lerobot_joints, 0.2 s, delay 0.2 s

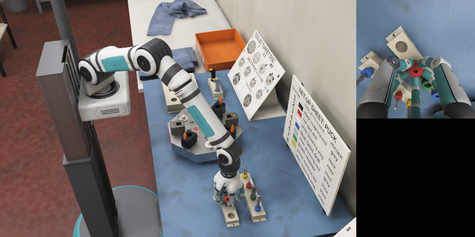R joints 47 59 79 0 42 -138, 488 -456 50, 0 0 -100, -3 100 0, 27, tips 0 -21 146, 20 -6 146, 12 17 146, -13 18 146, -21 -7 146. Torso joints 818. Base. Camera 245 -1310 1192, 7 77 -64, 99 -15 -6
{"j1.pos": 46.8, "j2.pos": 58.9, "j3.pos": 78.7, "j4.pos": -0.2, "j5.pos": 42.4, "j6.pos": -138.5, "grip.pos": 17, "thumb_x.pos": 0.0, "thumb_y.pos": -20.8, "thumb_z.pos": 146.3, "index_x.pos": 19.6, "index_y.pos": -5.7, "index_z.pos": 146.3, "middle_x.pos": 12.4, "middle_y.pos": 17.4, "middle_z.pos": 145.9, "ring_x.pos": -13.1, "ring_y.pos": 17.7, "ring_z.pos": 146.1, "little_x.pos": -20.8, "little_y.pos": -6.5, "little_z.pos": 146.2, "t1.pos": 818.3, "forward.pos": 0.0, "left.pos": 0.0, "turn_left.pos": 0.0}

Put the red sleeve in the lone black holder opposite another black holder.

{"j1.pos": 45.4, "j2.pos": 50.5, "j3.pos": 85.1, "j4.pos": -0.2, "j5.pos": 44.2, "j6.pos": -136.6, "grip.pos": 8, "thumb_x.pos": 0.0, "thumb_y.pos": -10.8, "thumb_z.pos": 141.6, "index_x.pos": 4.0, "index_y.pos": -1.6, "index_z.pos": 138.8, "middle_x.pos": 4.3, "middle_y.pos": 5.9, "middle_z.pos": 138.8, "ring_x.pos": -4.6, "ring_y.pos": 5.4, "ring_z.pos": 138.8, "little_x.pos": -6.6, "little_y.pos": -2.3, "little_z.pos": 139.0, "t1.pos": 818.5, "forward.pos": -0.1, "left.pos": -0.1, "turn_left.pos": 0.0}
